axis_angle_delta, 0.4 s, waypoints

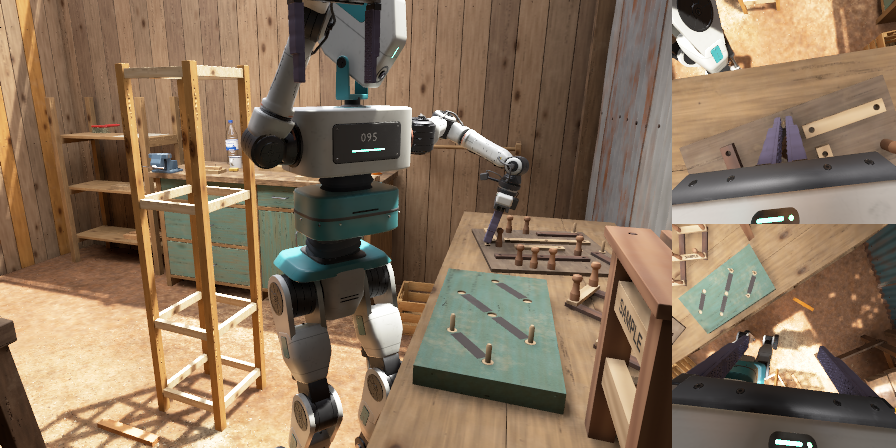R 405 -241 544, 0 0 -100, 0 -100 0, 128. L 78 540 38, -20 -17 -97, -64 76 0, 8. Base. Camera 1126 -659 515, -83 48 -27, 50 87 -1

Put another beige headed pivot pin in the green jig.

left position: 0.3 -0.3 6.4; rotation: 0.20 -0.24 0.95 0.5; gripper: 0.1
base: 0.0 0.0 0.0
